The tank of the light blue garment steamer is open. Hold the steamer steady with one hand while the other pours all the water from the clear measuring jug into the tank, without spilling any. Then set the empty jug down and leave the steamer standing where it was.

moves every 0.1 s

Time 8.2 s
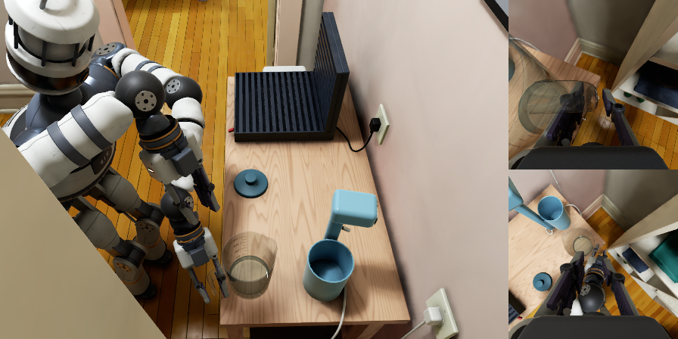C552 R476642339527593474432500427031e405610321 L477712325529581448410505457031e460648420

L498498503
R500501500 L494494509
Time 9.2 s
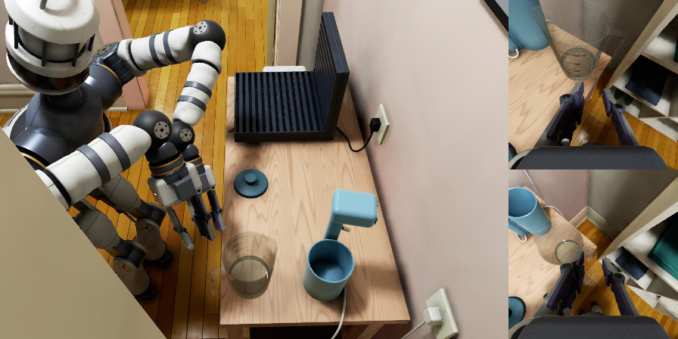C552 R472667338527584453424489436031e408616318 L474700360527572436415486449031e474636459

R483544506493503493500e508506500 L547485537494480493500
R486543506494502491500e510507502 L557485525495478489500
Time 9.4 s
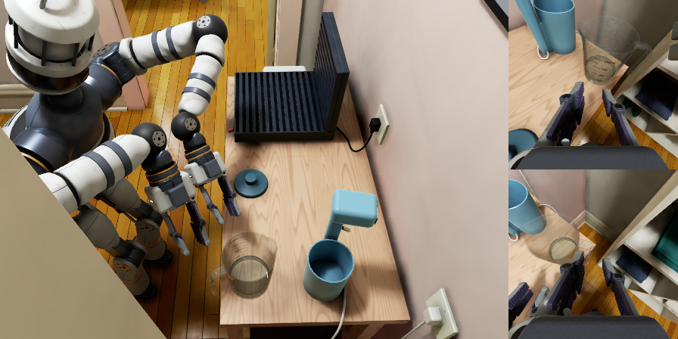C552 R468677339530580448422489438031e410617318 L484697368539567437423487438031e475637467

R491538504495502489500e513507505 L561482512496478486500
R496539501495503489500e519511508 L563484503496479484500
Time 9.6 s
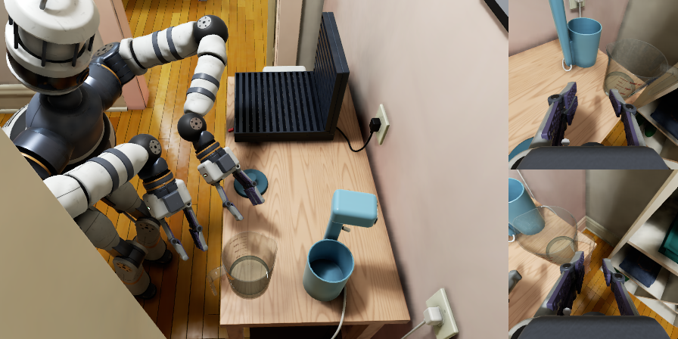C552 R466687340537573443420493440031e412618319 L499692370558558443434492425059e475638467

R501535499495504489500e523513511 L563482494496480484500
R504534497495504489500e525517513 L561483488496481485500
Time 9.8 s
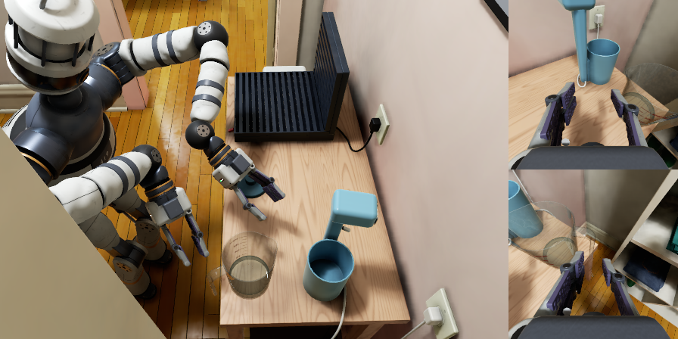C552 R467694340541568438418497443031e417621321 L513689368571550450445496417060e475639463

R506530496496504489500e524519513 L555485483496483486500
R506525496496504491500 L545487480497486488500
